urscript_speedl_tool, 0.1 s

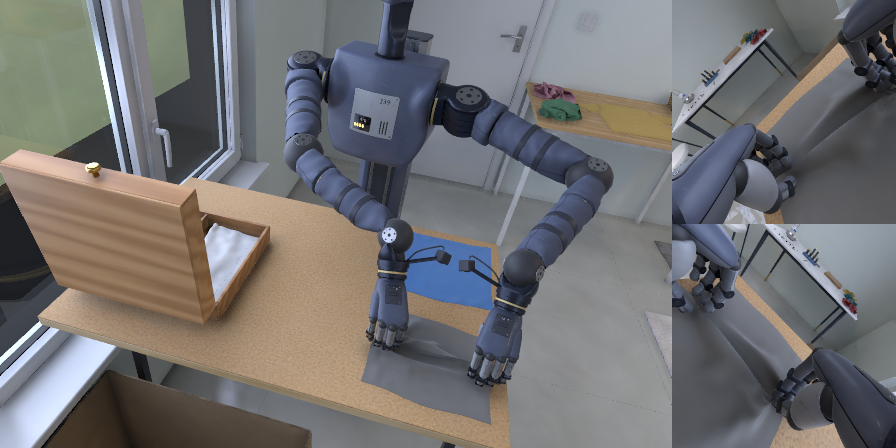R 183 734 623, 0 100 -4, -4 -4 -100, 0, tips 15 42 123, 21 50 125, 5 48 124, -13 47 122, -27 49 109. L 352 735 572, -1 100 -2, 44 2 90, 14, tips 16 -36 122, 21 -64 125, 4 -67 125, -12 -63 122, -28 -64 109. Base. Camera 1569, 5 58 81, 100 -9 0

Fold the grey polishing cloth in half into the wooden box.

speedl(in_tool([0.000, 0.000, 0.000, 0.00, 0.00, 0.00]), a=5) # right
rq_move(254) # right
set_thumb([0.000, 0.000, 0.000]) # right
set_index([0.000, 0.000, 0.000]) # right
set_middle([0.000, 0.000, 0.000]) # right
set_ring([0.000, 0.000, 0.000]) # right
set_little([0.000, 0.000, 0.000]) # right
speedl(in_tool([-0.002, -0.010, -0.006, 0.02, 0.04, 0.00]), a=5) # left
rq_move(229) # left
set_thumb([0.000, 0.000, 0.000]) # left
set_index([0.000, 0.000, 0.000]) # left
set_middle([0.000, 0.000, 0.000]) # left
set_ring([0.000, 0.000, 0.000]) # left
set_little([0.000, 0.000, 0.000]) # left
set_base([0.000, 0.000, 0.00])
